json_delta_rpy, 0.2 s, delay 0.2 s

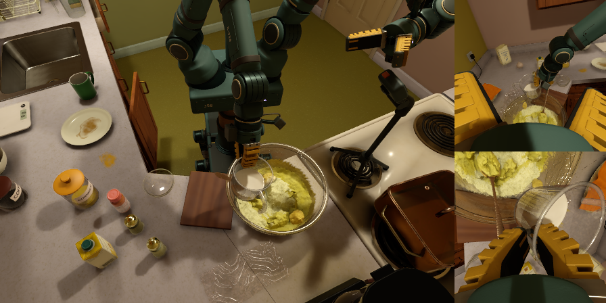R 573 -39 242, 44 -8 -89, 88 24 41, 3. L 490 230 488, 35 -93 -12, -90 -30 -30, 87. Camera 941 -129 836, -56 6 -83, 12 99 -1

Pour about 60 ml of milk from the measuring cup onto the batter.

{"right": {"position": {"x": -6.6, "y": 13.2, "z": -10.4}, "rotation": {"roll": -8.4, "pitch": 0.2, "yaw": 0.4}, "grip": 0.00}, "left": {"position": {"x": 0.0, "y": 0.1, "z": 0.0}}}
